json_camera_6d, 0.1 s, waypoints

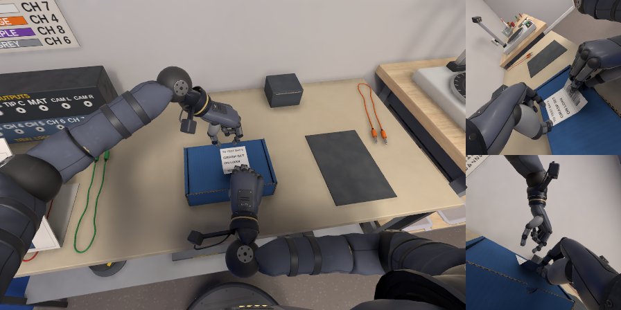R 16 45 606, 1 -31 95, 7 -95 -31, 0, tips 15 42 124, 17 52 125, 6 45 63, -10 43 56, -22 42 51. L -18 -36 636, 0 59 81, -98 14 -11, 17, tips 15 -24 124, 15 -69 125, 6 -43 75, -9 -40 66, -22 -39 60. Camera 616, 0 -59 -81
{"right": {"position": [0.016, 0.045, 0.606], "rotation": [-0.998, -0.066, -0.008, 0.065, -0.948, -0.311], "gripper": 0.000, "thumb": [0.015, 0.042, 0.124], "index": [0.017, 0.052, 0.125], "middle": [0.006, 0.045, 0.063], "ring": [-0.010, 0.043, 0.056], "little": [-0.022, 0.042, 0.051]}, "left": {"position": [-0.018, -0.036, 0.636], "rotation": [0.176, 0.795, -0.580, -0.984, 0.140, -0.107], "gripper": 0.017, "thumb": [0.015, -0.024, 0.124], "index": [0.015, -0.069, 0.125], "middle": [0.006, -0.043, 0.075], "ring": [-0.009, -0.040, 0.066], "little": [-0.022, -0.039, 0.060]}}

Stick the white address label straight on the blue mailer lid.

{"right": {"position": [0.016, 0.045, 0.605], "rotation": [-0.998, -0.064, -0.007, 0.063, -0.948, -0.311], "gripper": 0.001, "thumb": [0.016, 0.043, 0.123], "index": [0.017, 0.051, 0.125], "middle": [0.006, 0.044, 0.063], "ring": [-0.010, 0.044, 0.055], "little": [-0.021, 0.041, 0.052]}, "left": {"position": [-0.008, -0.030, 0.645], "rotation": [0.172, 0.801, -0.573, -0.985, 0.142, -0.098], "gripper": 0.017, "thumb": [0.015, -0.024, 0.124], "index": [0.015, -0.069, 0.125], "middle": [0.006, -0.043, 0.075], "ring": [-0.009, -0.040, 0.066], "little": [-0.021, -0.039, 0.059]}}
